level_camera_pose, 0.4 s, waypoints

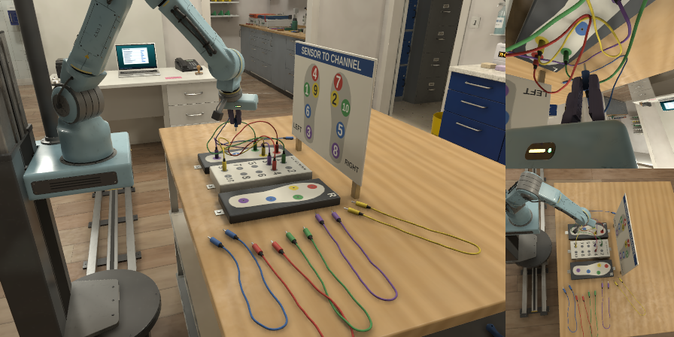R -59 341 1133, 7 93 37, -98 0 19, 10. Base. Camera 480, 0 41 91, 100 0 0
R485585533507593537402500519010 B500500500

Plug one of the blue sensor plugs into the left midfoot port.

R485599532511585551402500521000
